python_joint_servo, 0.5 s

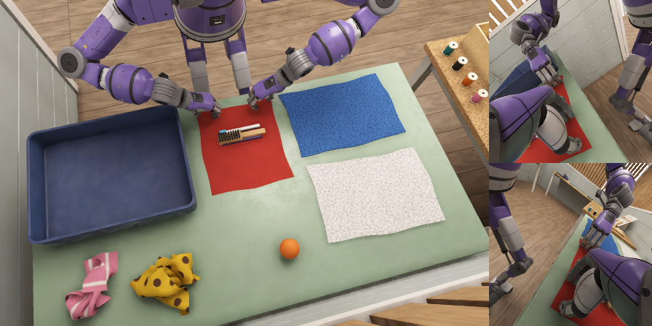R joints 43 62 -43 137 73 -60 -35, 282 -110 17, 0 3 -100, 1 100 3, 38, tips 15 21 124, 21 73 125, 4 74 125, -13 74 122. L joints 105 65 -113 136 73 -34 -21, 285 100 18, 0 -2 -100, 0 100 -2, 38, tips 15 -20 125, 21 -74 125, 4 -74 126, -13 -74 121. Torso joints 404. Base. Camera 899 -129 1040, -36 10 -93, 25 97 1
right.servo_j([0.746, 1.077, -0.758, 2.386, 1.277, -1.052, -0.606])
right.gripper.move(0.038)
right.move_thumb(0.015, 0.021, 0.124)
right.move_index(0.021, 0.073, 0.125)
right.move_middle(0.004, 0.074, 0.125)
right.move_ring(-0.013, 0.074, 0.122)
left.servo_j([1.824, 1.139, -1.966, 2.381, 1.277, -0.599, -0.370])
left.gripper.move(0.038)
left.move_thumb(0.015, -0.020, 0.125)
left.move_index(0.021, -0.074, 0.125)
left.move_middle(0.004, -0.074, 0.126)
left.move_ring(-0.013, -0.074, 0.121)
torso.move(0.404)
base.move(0.000, 0.000, 0.000)

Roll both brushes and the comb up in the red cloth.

right.servo_j([0.743, 1.067, -0.766, 2.377, 1.266, -1.051, -0.608])
right.gripper.move(0.032)
right.move_thumb(0.015, 0.025, 0.124)
right.move_index(0.021, 0.069, 0.125)
right.move_middle(0.004, 0.069, 0.125)
right.move_ring(-0.013, 0.068, 0.122)
left.servo_j([1.811, 1.130, -1.966, 2.374, 1.258, -0.593, -0.361])
left.gripper.move(0.031)
left.move_thumb(0.015, -0.026, 0.125)
left.move_index(0.021, -0.070, 0.126)
left.move_middle(0.004, -0.068, 0.126)
left.move_ring(-0.013, -0.069, 0.122)
